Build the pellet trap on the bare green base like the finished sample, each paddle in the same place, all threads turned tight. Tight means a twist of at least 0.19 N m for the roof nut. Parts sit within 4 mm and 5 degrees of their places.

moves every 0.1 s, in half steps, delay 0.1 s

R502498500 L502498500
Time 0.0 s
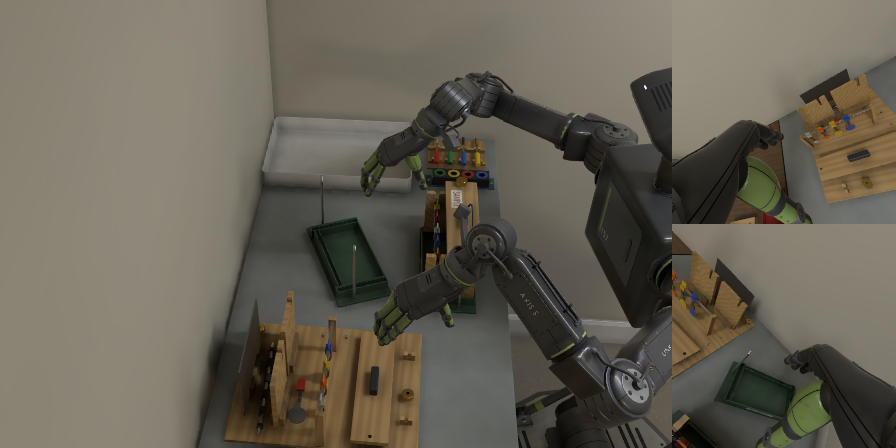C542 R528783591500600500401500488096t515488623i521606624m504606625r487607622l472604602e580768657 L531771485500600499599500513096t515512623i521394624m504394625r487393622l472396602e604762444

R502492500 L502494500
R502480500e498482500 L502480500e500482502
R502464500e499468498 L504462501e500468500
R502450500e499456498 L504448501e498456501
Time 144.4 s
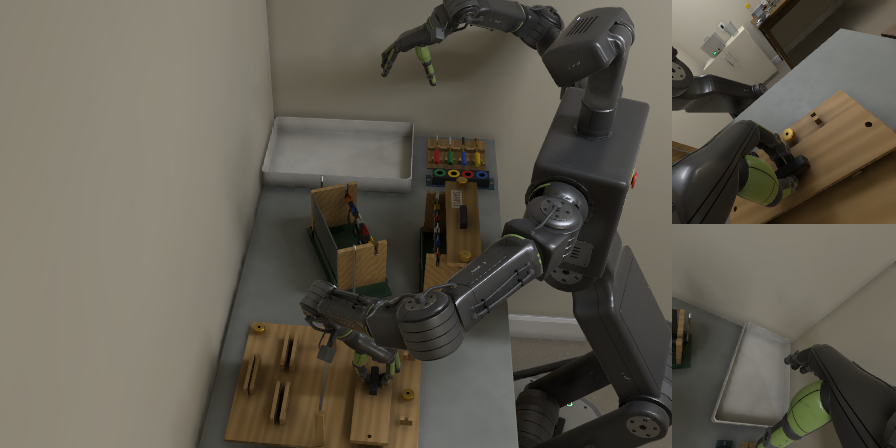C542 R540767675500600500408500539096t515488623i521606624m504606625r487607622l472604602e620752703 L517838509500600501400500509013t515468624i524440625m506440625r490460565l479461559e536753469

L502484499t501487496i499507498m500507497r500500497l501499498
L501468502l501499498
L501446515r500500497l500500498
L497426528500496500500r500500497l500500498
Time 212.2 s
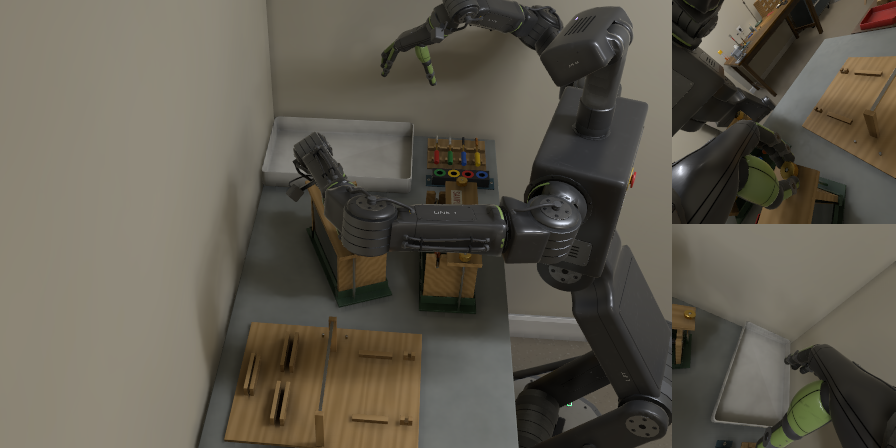C542 R540767675500600500408500539096t515488623i521606624m504606625r487607622l472604602e620752703 L507807571501600501417500556017t517471624i524439625m507439625r490457556l478458551e514744521

hold
L503498497
Lt497483495m499505498
hold
Ri501500500r500495501
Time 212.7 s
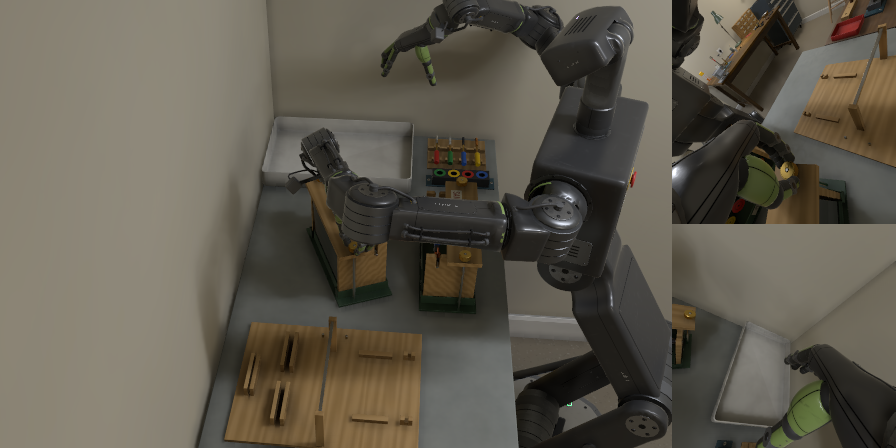C542 R540767675500600500408500539096t515488623i521606624m504606625r487607622l472604602e620752703 L507806571501600501425501566017t517471624i524439626m506439625r490457556l478458551e514742523

Rm501500500r500472499l501485506
Ri502500500m502500500r501440477l505454502
Rr502441452l507437478
Rr505465447l506452454
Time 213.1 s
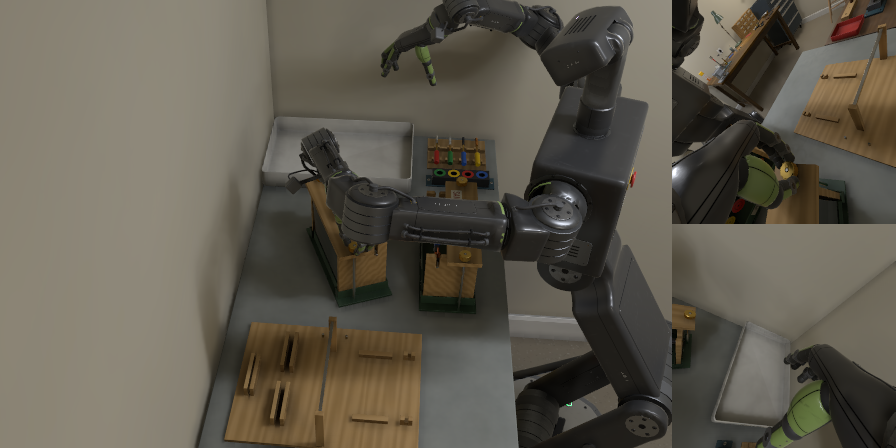C542 R540767675500600500408500539096t515488623i522605624m505606625r485575619l473586609e620752703 L507806571501600500425500566017t517470624i524439626m506439625r490457556l478458551e514742523

Rr502492467l504480457
hold
Rr500500497l501500496
R498498493t500509501i501488501m500491500l501501497 Lt498490497i499504498m500503498
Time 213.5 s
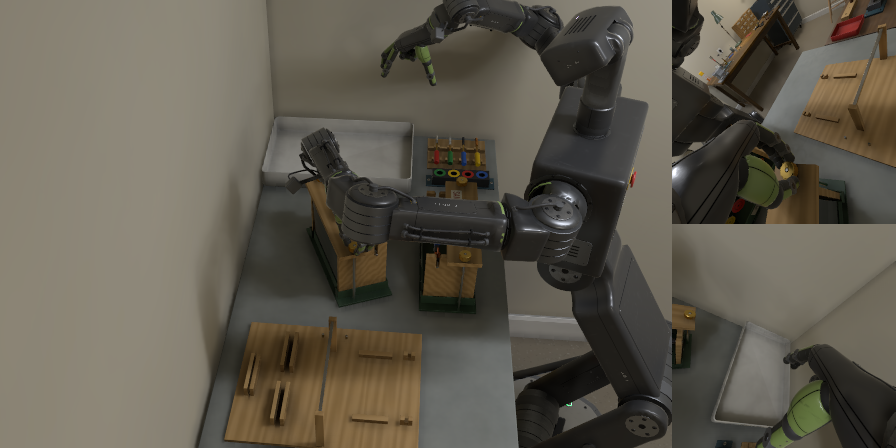C542 R540767675500600500408500539096t515488623i523606624m506606625r490540568l478538562e620752703 L507806571501600500425500566017t517470624i524439626m506439625r490457556l478458551e514742523

R487498485500496500500t500512501i501485501m500488500 Lt500498500i500501500m500501500
R477498476500492500500t500513501i500487500m500488500l500501498 L502490499t500502500i500498500m500498500
R470496470500490500500t500512500i500489500m500488500 L503474497t500503500i500496500m500496500
R467496467500490500500t500513500i500488500m500488500 L502462490500494502500t499505500i500492500m500493500r500501501l500501501
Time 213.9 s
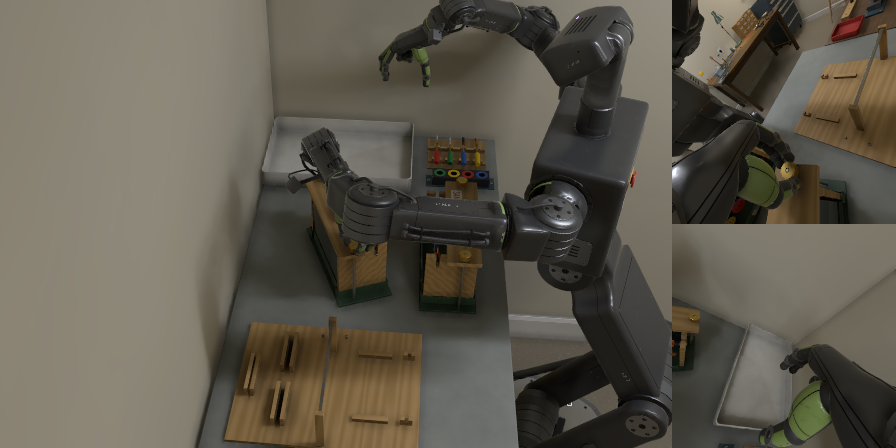C542 R537767673500600500407500537079t515499624i524591625m506595625r490540566l479539560e616752702 L507806572501600500425501566019t518472625i525438626m506438625r490457556l478458551e514742523

R467498467502488500500t500512500i500487500m500488500 L499464477500480502500t499504500r500501502e504482476
R467500465502488500500t500512500i500488500m501488500 L498472465500468502500t498502500i500496500r500502506l501502505e506484458
R467500465500490500500t500511500i500489500m501488500 L498480458500462502500r500501504l500501503e505492452
R467504467500490502500t500510500i500495500m500489500 L500486459500462500500r500503504l501502506e506498450
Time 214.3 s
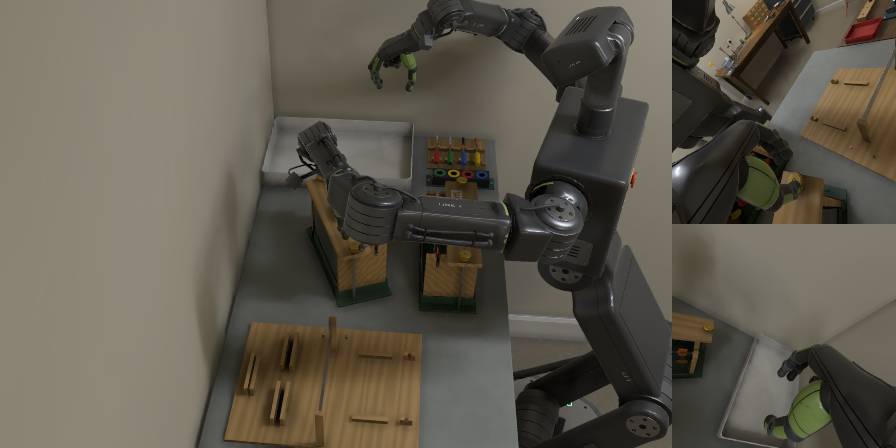C542 R529767666500600500404500529050t515513624i524577625m506581625r490540566l479539560e608752700 L507799568500600500417500556031t516476624i524430626m506431625r490458558l478459552e515738518

R466508469500490502500t500507500i500496500m500495500 L499488461500462500500i499500500r500501505e508500450
R468514470500490500500t500503500m500496500 L501488461500462500500l501501504e510500449
R472516471500490500500 L502486459500462500500e513500448
R472518471500490502500t501510498i499494499m500493498r500501498l500500498 L499486461500462500500r500500502e515500448
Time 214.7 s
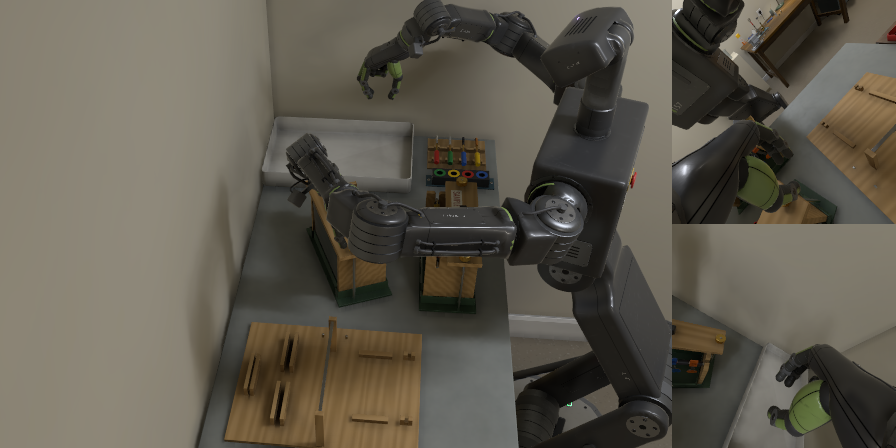C542 R522770660500600500402500522032t515523624i524570625m506571625r490540566l479539560e600753697 L507796559500600500405500530030t515476624i524430625m506431625r490460564l479461558e517737506

R472522473500492500500t500501500i500499500m500499500r500501500l501500500 L499488461500462500500e516500450
R472522473500492500500i500501500m500501500l501500500 L501488461502462500500e519500449
R471522475500490500500r500500501l500500501 L501490461500462500500
R474520473500490502500 L501488461500462500500
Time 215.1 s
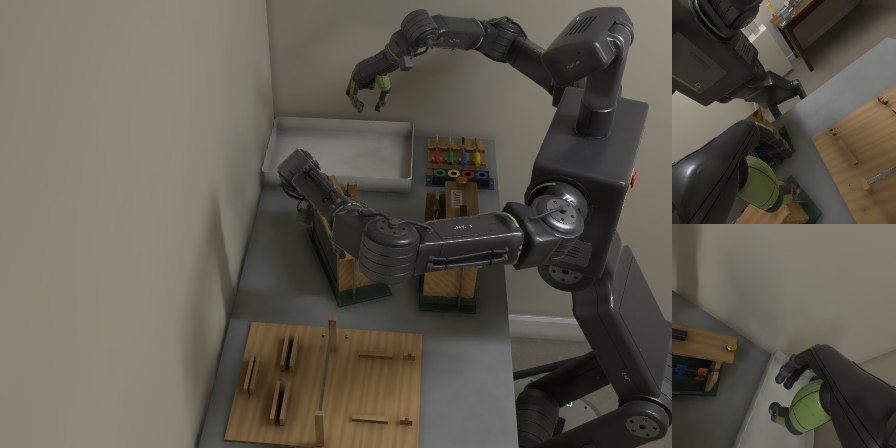C542 R515774654501600500401501515027t515526624i524568625m507568625r490541566l479539559e595755693 L507794551500600500400500502030t515476624i523430625m506431625r490460566l479461559e521737494

R474522473500492502500 L501490461500464500500
R473522475500492502500 L501490461500464500500
R471522475500490500500 L501490463500462500500
R473522475500490500500 L501488463500462500500
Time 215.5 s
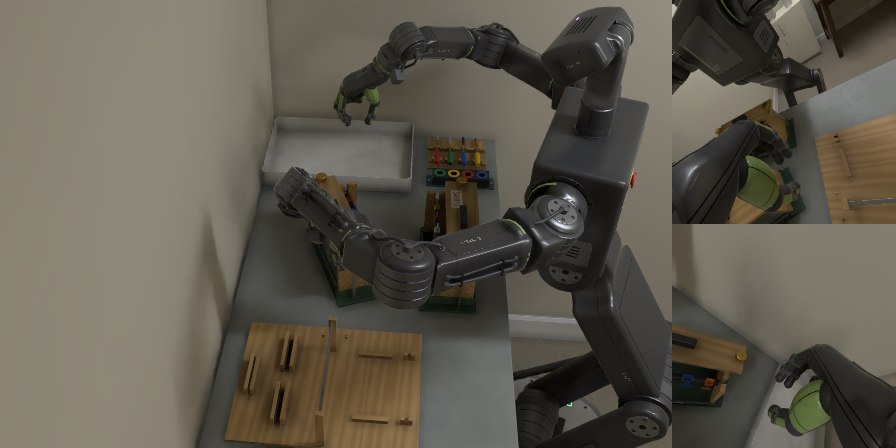C542 R509780648500600500400500508030t515524624i524569625m507569625r490541566l479539560e590757690 L506792542500600500403500474030t515476624i523430625m506431625r490460566l479461559e527739482

R473522475500492500500 L501488463500462500500
R475524475500492502500 L501490463500462500500e535504457
R475526475500492502500 L501490463500462500500
R475526477500492502500 L503490464500464500500
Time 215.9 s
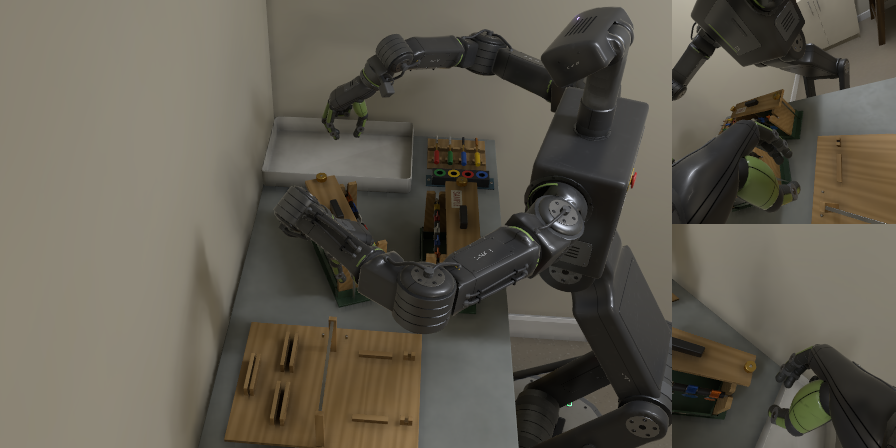C542 R502785642500600500400500501030t515524624i524569625m507569625r490541566l479539560e585759686 L506791534500600500415500448030t515476624i523430625m506431625r490460566l479461559e534741472

R475524477500492500500 L503492464500464500500
R477526478500492500500 L501494463500462500500
R475526477500490502500 L499496463498462500500
R475528477500490502500 L501496463498462501500
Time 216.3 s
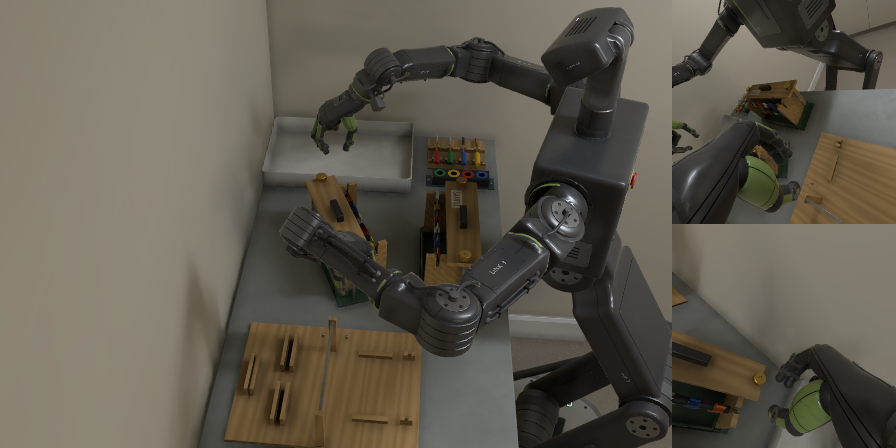C542 R496791637500600500400500495030t515524624i524569625m507569625r490541566l479539560e580762681 L506789526500600500433500426030t515476624i523430625m506431625r490460566l479461559e543744463

R475526477500492500500 L503496464500462502500
R478522478500494500500 L503496464500462500500
R485516484500494502500 L501496463500464500500
R492512492 L500496465500466500500
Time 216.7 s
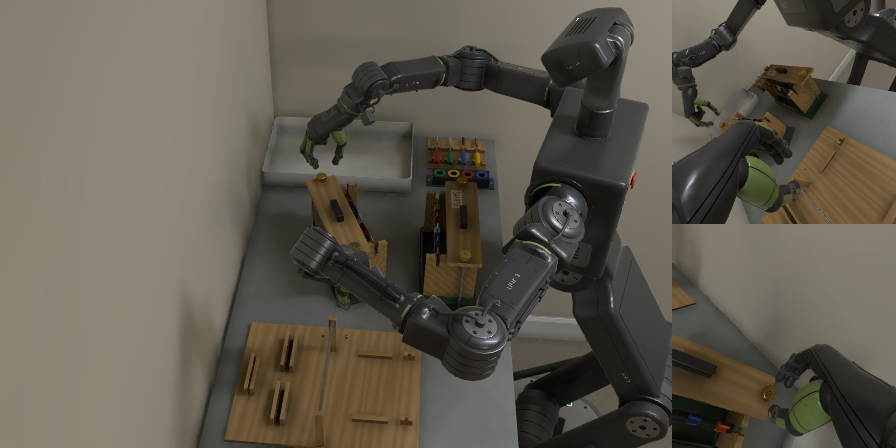C542 R490797632501600500401501489030t515524624i524569625m507569625r490541566l479539560e576764676 L505789518500600500457500410030t515476624i523430625m506431625r490460566l479461559e552749456

R499504498 L501496471500472502500
L503496480498478501500
L502496490498488500500
L501498496500494500500
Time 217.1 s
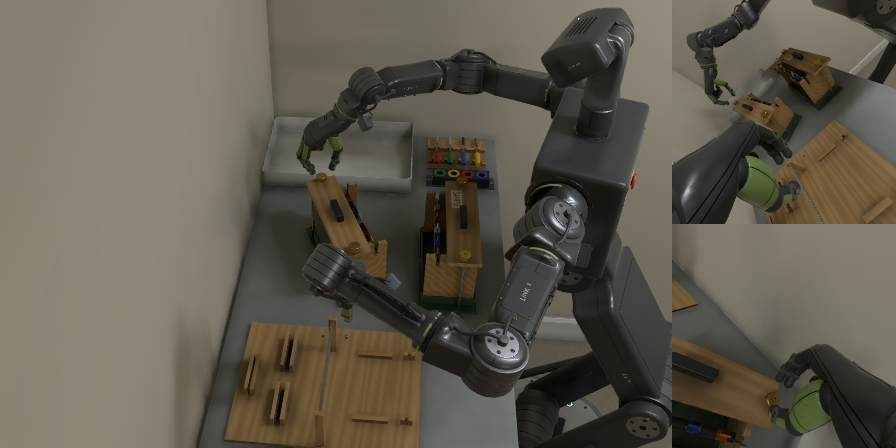C542 R489799630500600500401500487030t515524624i524569625m507569625r490541566l479539560e575765675 L505789511499600499477499403030t515476624i523430625m506431625r490460566l479461559e559753453

L502498499
hold
hold
hold
hold
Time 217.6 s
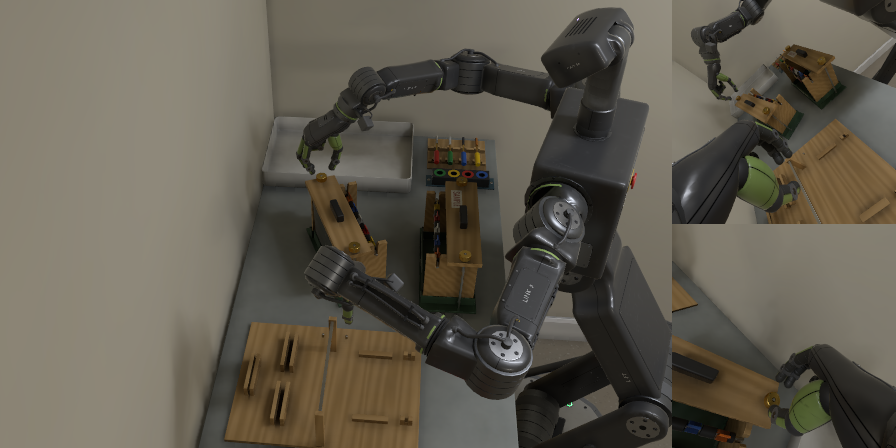C542 R489799630500600500401500487030t515524624i524569625m507569625r490541566l479539560e575765675 L505789510499600499480499402030t515476624i523430625m506431625r490460566l479461559e560754452

hold
L503498503
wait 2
R501510506
R499522512500502500500
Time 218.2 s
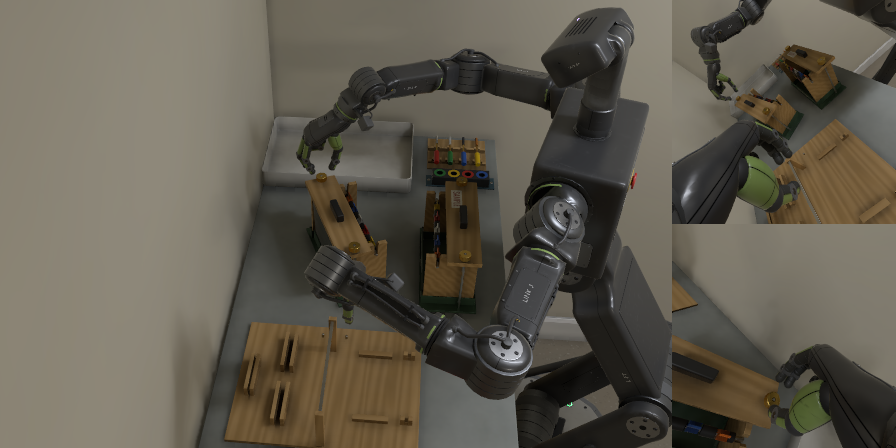C542 R489799630500600500401500487030t515524624i524569625m507569625r490541566l479539560e575765675 L505789511500600499479499402030t515476624i523430625m506431625r490460566l479461559e560753452

R502528511
R503526505
R504522501
R504516501
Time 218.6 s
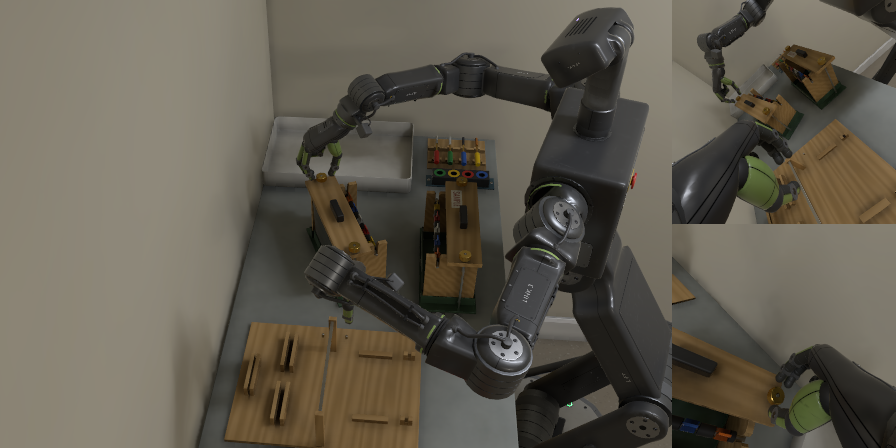C542 R488805632500600500401500488030t515524624i524569625m507569625r490541566l479539560e576768676 L505789511500600499479499402030t515476624i523430625m506431625r490460566l479461559e560753452

hold
R501500502
R501498502
hold
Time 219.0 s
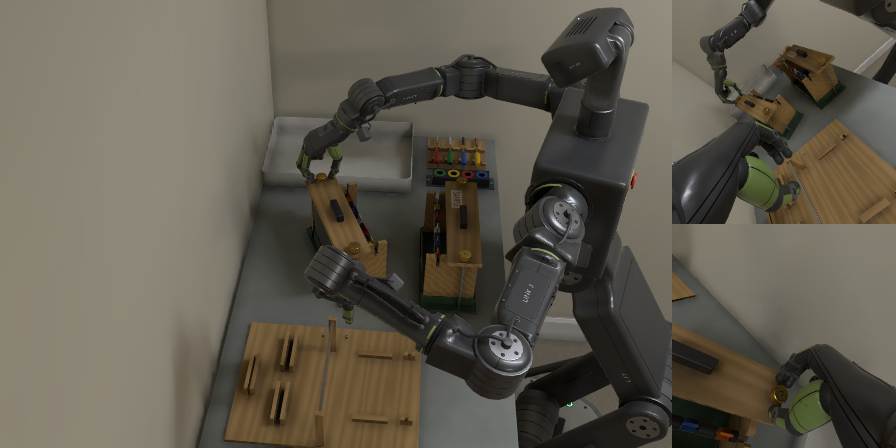C542 R488807632500600500401500488030t515524624i524569625m507569625r490541566l479539560e576769676 L505789511500600499479499402030t515476624i523430625m506431625r490460566l479461559e560753452

Rt500506500i500495500m500495500
hold
Rt500506500i500495500m500495500
Rt500500499i500495500m500495500
Rt500499500i500495500m500495500
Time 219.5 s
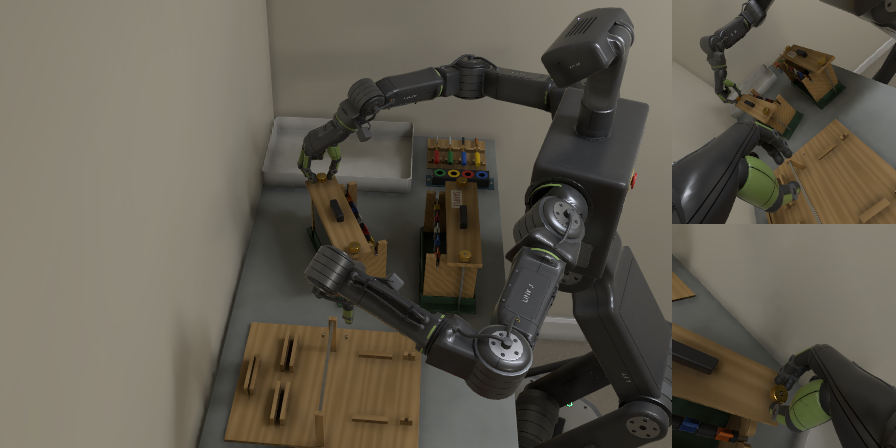C542 R488807632500600500401500488021t515528625i524565625m507565625r490541566l479539560e576769676 L505789511500600499479499402030t515476624i523430625m506431625r490460566l479461559e560753452

R502498500i500499500m500495500
Rt501506499i500499499m500499499r500500499
Rt501514497i499496498m499498498r500500497l500500498
Rt501515496i499495498m499497498l501500497
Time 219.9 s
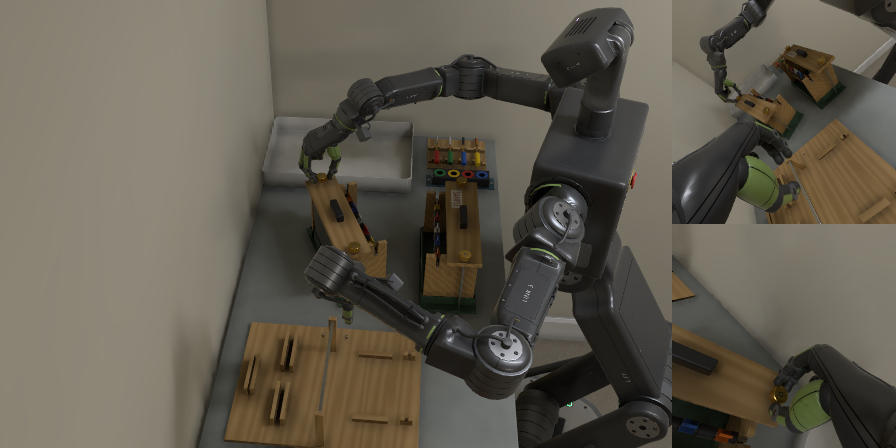C542 R488807632500600500401500488020t515527625i524562625m507561626r490541566l479539560e576769676 L505789511500600499480499402030t515476624i523430625m506431625r490460566l479461559e560753452

Rt501513497r500500497
R502496500500504500500i499494499m500494498r500500497l501501497
R502496500500524500500t501512497
R502498500500548500500i499493498r500500497l500500498
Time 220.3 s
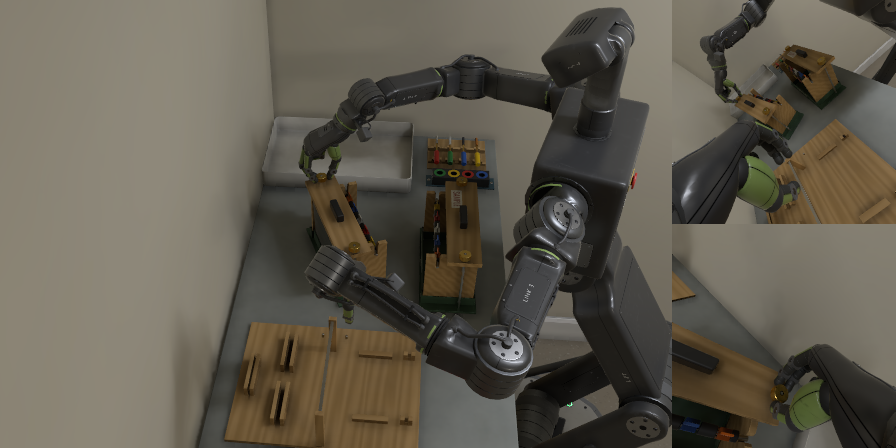C542 R488807632500600500401500489017t515530624i524562625m506562625r490540562l479539557e576769676 L505789511499600499479499402030t515476624i523430625m506431625r490460566l479461559e560753452

R504498501500576500500t502513496r500500497l500500498
R504498501500598500500t502514496l500500498
R504498501500606500500t503515495i499493498m500493497r499501497l500501498e450476434
R504498501502608500500t503517495i498492498m500492497l500501498e448454426
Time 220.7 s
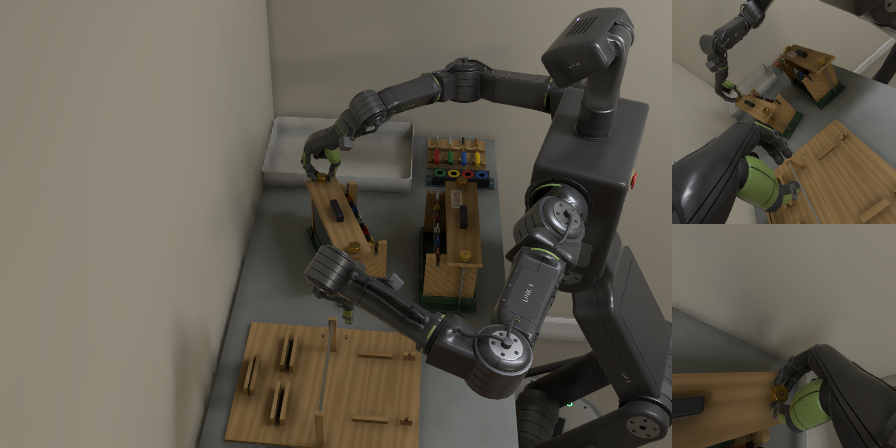C542 R489807632500600499408501540017t514530624i524562625m506562625r491540559l479540554e571768670 L505789511500600499479499402030t515476624i523430625m506431625r490460566l479461559e560753452

R504496501502608500500e447444413
R504496501502604500500r500501499l500501499e453444404
R503496503500588500500r500501499l500501499e462460409
R503494503500566500500
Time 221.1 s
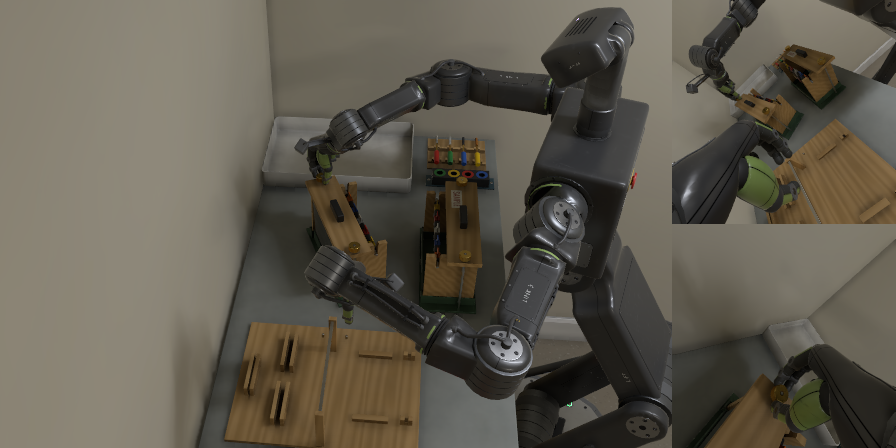C542 R489807632500600500463500593017t514530624i524562626m507562625r490541557l478541552e561758653 L505789511500600499479499402030t515476624i523430625m506431625r490460566l479461559e560753452

R506494501500538500500
hold
hold
Rt505517495i499492497r500501499
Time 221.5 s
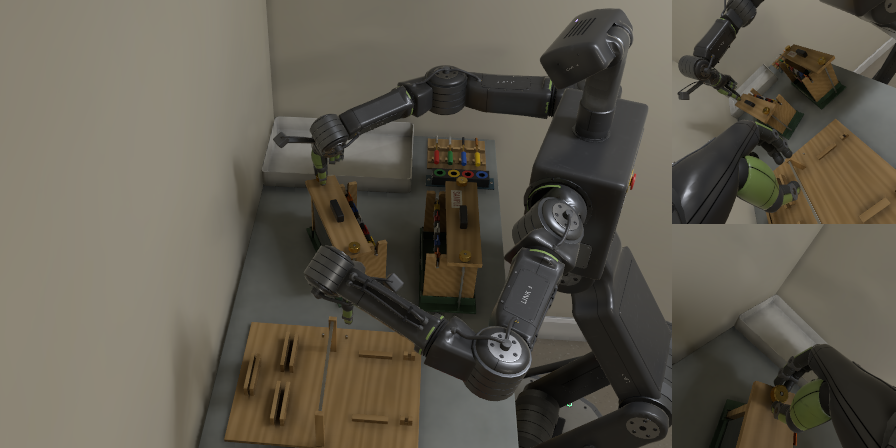C542 R488807632500600500494500600017t513530624i524562626m507562625r490542556l478542551e558756643 L505789511500600499479499402030t515476624i523430625m506431625r490460566l479461559e560754452

Rt504513497i499494498m499494497
R504496501t501504499i500498499m500498499r500501500
Rt500499500i499501500m500501500r500499501
Rt500497500i499503500m500503500
Rt500495500i499505500m500505500
Rt501494500i500507500m500506500r500498503l500498504
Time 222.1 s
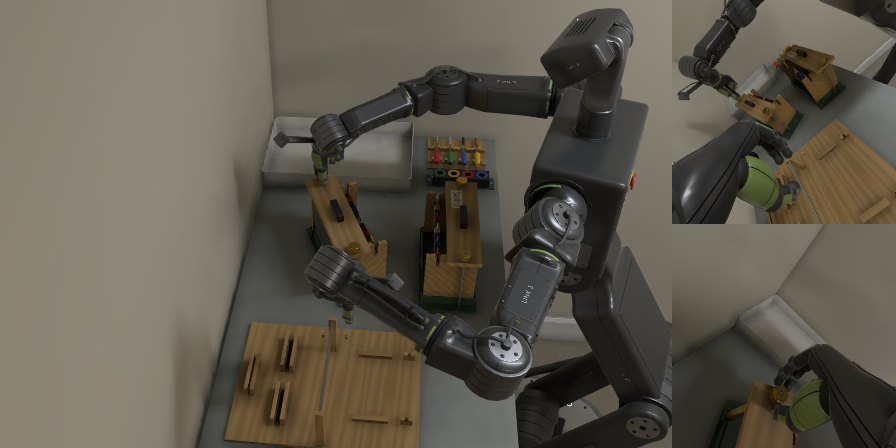C542 R489807632500600500494500600021t513528624i524564626m507564625r490542557l478542551e558755643 L505789511499600499479499402030t515476624i523430625m506431625r490460566l479461559e560754452

Rt501497500i500505500r500499506l500499503
Rl501498506
R504498501500496500500t501501500r500500503l500500503
R504498501500480500500i500499500r500500502l500500503
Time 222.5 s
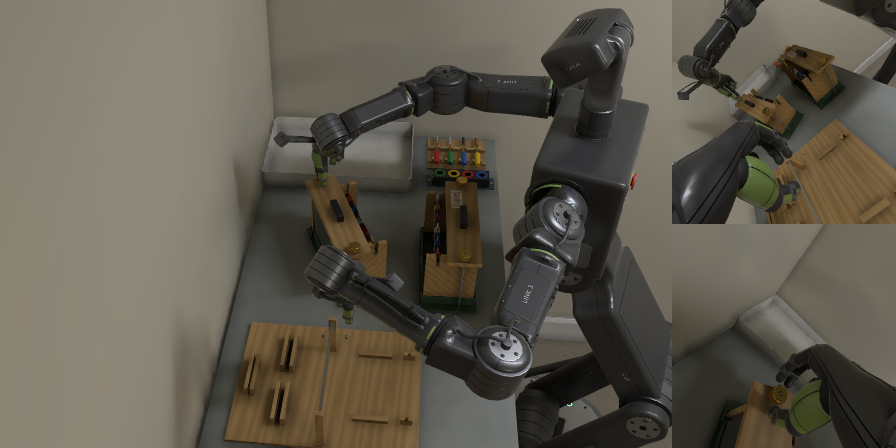C542 R489807632500600500494500600031t514523624i523570626m507570626r490540562l478540555e558755642 L505789511500600499479499402030t515476624i523430625m506431625r490460566l479461559e560754452

R501496502500458502500r500500502l500500502
R503498505500436502500r500500502
R503498503500422500500r500500502
R504498501498428500500r500500502l501500501
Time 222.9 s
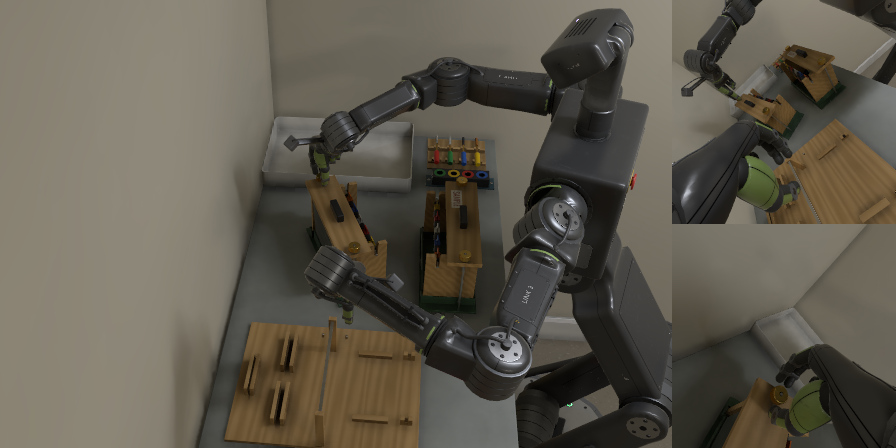C542 R488807632499600500466500594030t515524624i523569625m507570626r490540564l478540558e561755652 L505789511500600499479499402030t515476624i523430625m506431625r490460566l479461559e560754452

R504498501500446500500
R502498500500472500500
R502498500500490500500
Rl500499500
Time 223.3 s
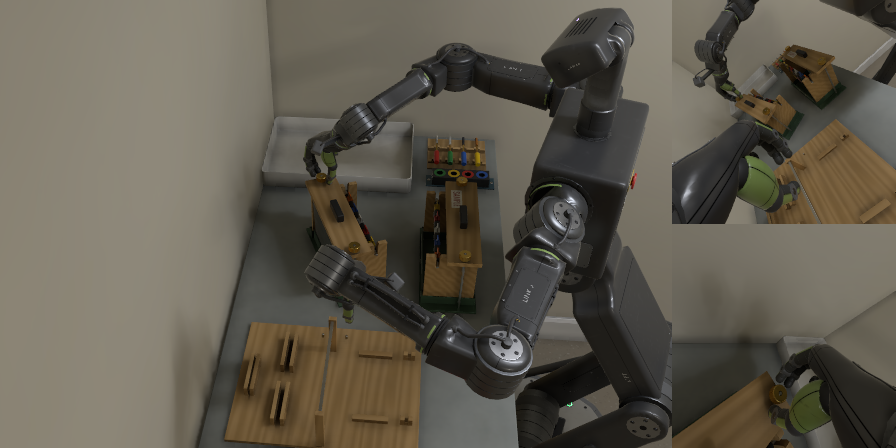C542 R489807632500600500431500573030t515524624i523569625m507570626r490540566l479540559e566753663 L505789511499600499479499402030t515476624i523430625m506431625r490460566l479461559e560754452

hold
hold
hold
Rt500505500i500495500m500494500
hold
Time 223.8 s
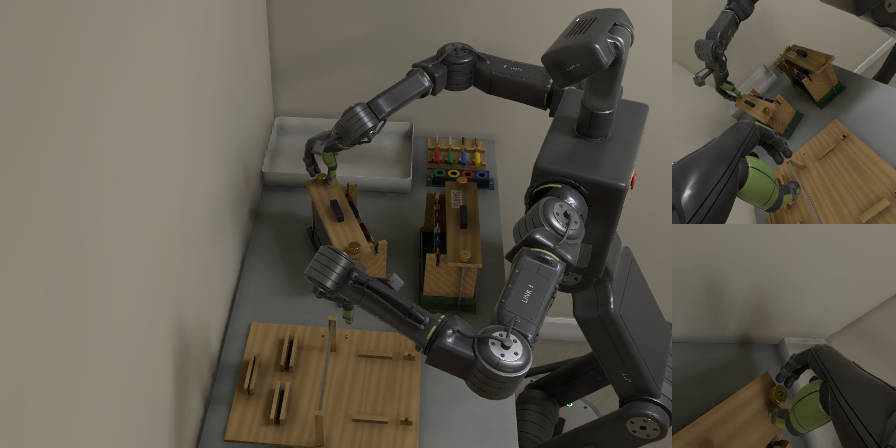C542 R489807632500600500431500572030t515524624i523569625m507570626r490540566l479539559e566753663 L505789511500600499480499402030t515476624i523430625m506431625r490460566l479461559e560754452

Rt500505500i500495500m500494500
Rt500502500i500495500m500495500
Rt501511497i500495498m499495498r500500499
Rt503524492i499489496m499490495r500500497l500501498
Rt504531487i498486494m499488493l501500497
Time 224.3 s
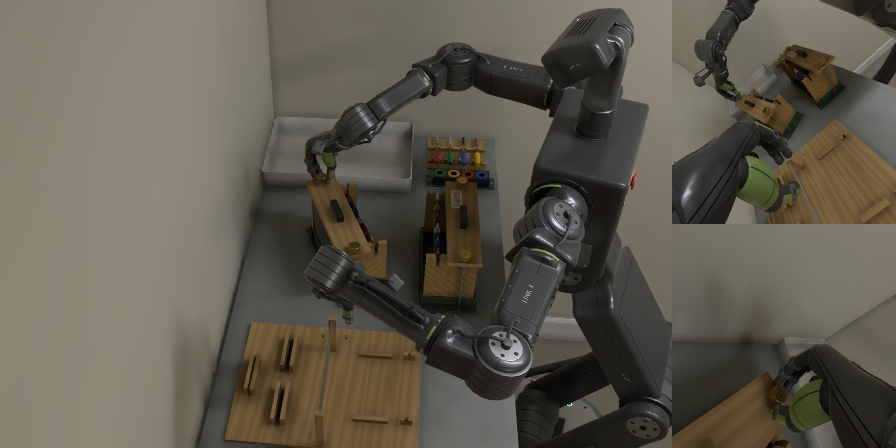C542 R489807632500600500431500572019t515528625i524563626m506562626r490540566l479539559e566753663 L505789511500600499480499402030t515476624i523430625m506431625r490460566l479461559e560754452

Rr500500497l501501497
Rt504531487i497484495m500487494r500500497l501501497
Rt504535484i497482493m499485493r500500497
Rt505538481i497480492m499483492r500500497l500500498
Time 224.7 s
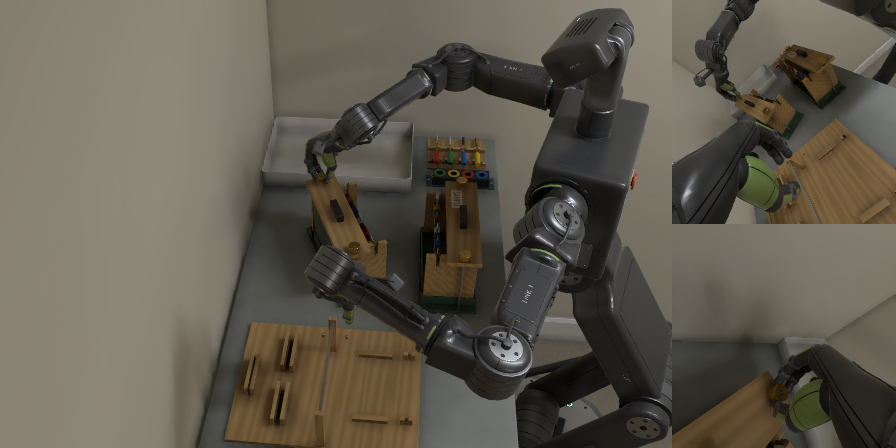C542 R489807632500600500431500572016t515531624i524562625m506561624r490540562l479540556e566754663 L505789511499600499479499402030t515476624i523430625m506431625r490460566l479461559e560754452

Rt505537482r500500497l500500498
R501496502500514500500t504534484i497482493m500485493l500500498
R500496502500538500500t504532486i496484494m500487494r500501497l500501498
R498496500500556500500t503529488i496486495m500488495l500501498
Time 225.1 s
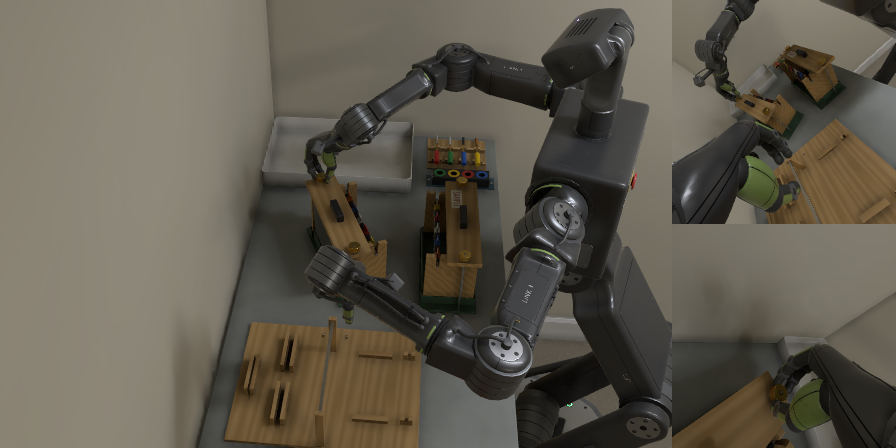C542 R489807632500600500434500575015t515531624i525561625m505560624r490540559l479540553e565754662 L505789511499600499479499402030t515476624i523430625m506431625r490460566l479461559e560754452

R498494500500564502500t505526490i497488496m500489495
R500494502500568502500t508523492i498490497m500490496r499501499l500501499
R501494502500570500500t510520493i498492497m500491496
R501494502500556500500t511518495i498494498r499502499
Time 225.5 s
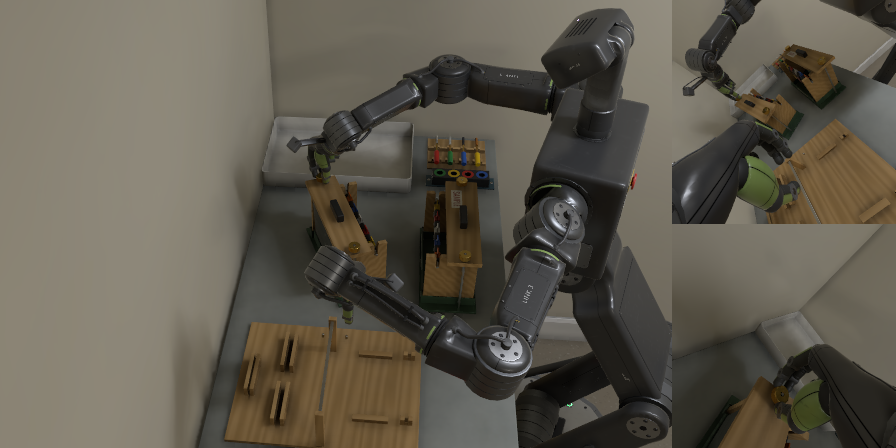C542 R488807632500600499472500596015t508531624i524560625m506562625r490541557l478541551e560754649 L505789511500600499479499402030t515476624i523430625m506431625r490460566l479461559e560754452

R502494500500528500500t512517495i498495498m500492496
Rt512518495i498494498m500490496
R503496503500502502500t512520493i498492497m500489495
Rt512525491i498489496m500487494
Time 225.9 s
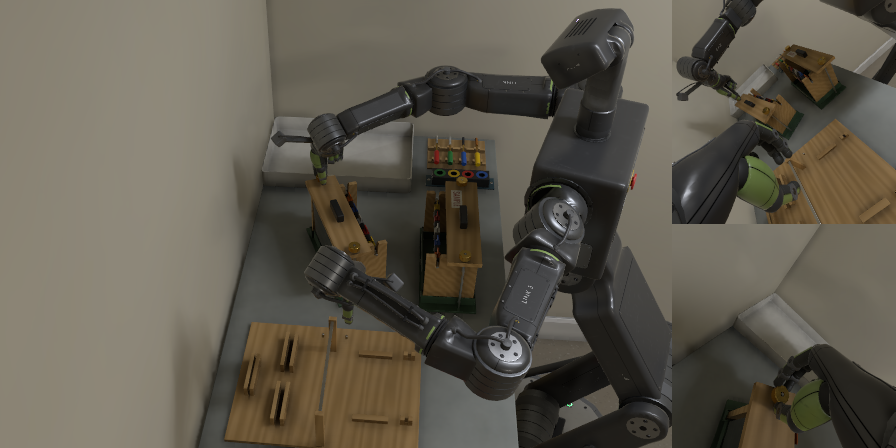C542 R488807632500600500496500600016t510531624i524561625m506563625r490543556l478542551e558755641 L505789511500600499479499402030t515476624i523430625m506431625r490460566l479461559e560754452

Rt512528489i498488495m499486493
Rt506514496i499494498m499493497
Rt500499500i500501500m499500500
Rt500497500i500503500m500502500
Rt501496500i500505500m500504500
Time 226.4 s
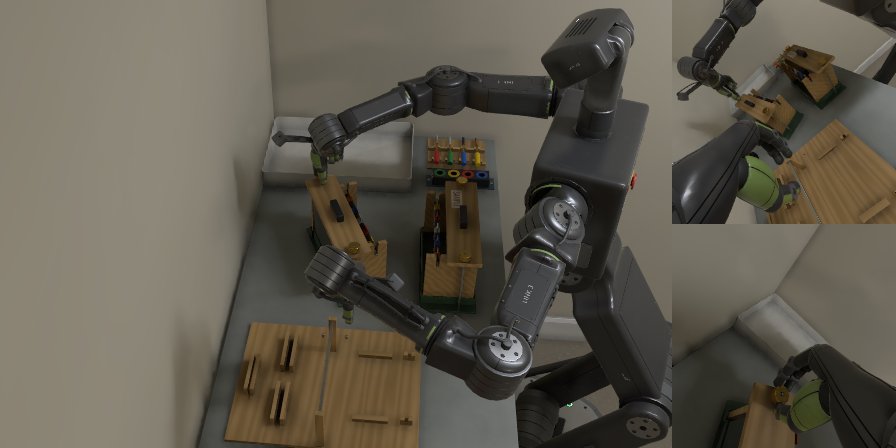C542 R488807632500600500497500600017t510530624i524561625m506563625r490543556l478542551e558755641 L505789511499600499479499402030t515476624i523430625m506431625r490460566l479461559e560754452

Rt503495500i500507500m500506500r500499502l500499501
Rt504496500r501497503l501497503
Rt504498500r500498506l500499504
Rr500499504l500499503
